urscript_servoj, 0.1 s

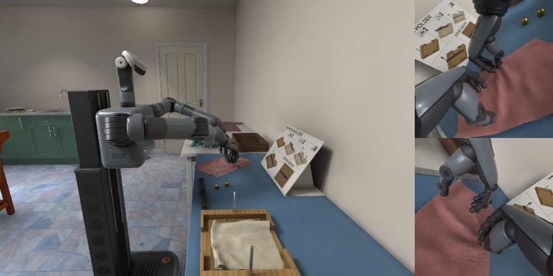R joints 93 1 -97 69 57 -51 78, 555 276 44, 0 0 -100, 88 47 0, 1, tips 16 39 122, 24 56 125, 6 58 125, -14 60 122. L joints 47 95 -62 107 110 -41 -28, 543 375 60, -5 4 -100, -73 68 6, 57, tips 17 -9 124, 27 -82 125, 6 -84 125, -16 -85 121. Torso joints 596. Base. Camera 369 -917 502, 4 97 -25, 100 -4 0
servoj([1.6153, 0.0128, -1.6973, 1.1973, 0.9884, -0.8927, 1.3614]) # right
rq_move(251) # right
set_thumb([0.016, 0.039, 0.122]) # right
set_index([0.024, 0.056, 0.125]) # right
set_middle([0.006, 0.058, 0.125]) # right
set_ring([-0.014, 0.060, 0.122]) # right
servoj([0.8283, 1.6559, -1.0767, 1.8669, 1.9124, -0.7171, -0.4800]) # left
rq_move(103) # left
set_thumb([0.017, -0.009, 0.124]) # left
set_index([0.027, -0.082, 0.125]) # left
set_middle([0.006, -0.084, 0.125]) # left
set_ring([-0.016, -0.085, 0.121]) # left
set_torso([0.596])
set_base([0.000, 0.000, 0.0000])

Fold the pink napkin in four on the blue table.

servoj([1.6300, 0.0508, -1.6812, 1.2910, 0.9573, -0.9927, 1.4888]) # right
rq_move(169) # right
set_thumb([0.017, 0.021, 0.124]) # right
set_index([0.025, 0.071, 0.125]) # right
set_middle([0.006, 0.070, 0.125]) # right
set_ring([-0.015, 0.070, 0.121]) # right
servoj([0.8783, 1.4814, -1.0271, 1.6279, 1.9794, -0.8600, -0.6772]) # left
rq_move(149) # left
set_thumb([0.017, -0.020, 0.124]) # left
set_index([0.027, -0.077, 0.125]) # left
set_middle([0.006, -0.073, 0.125]) # left
set_ring([-0.015, -0.074, 0.121]) # left
set_base([0.000, 0.000, -0.0002])
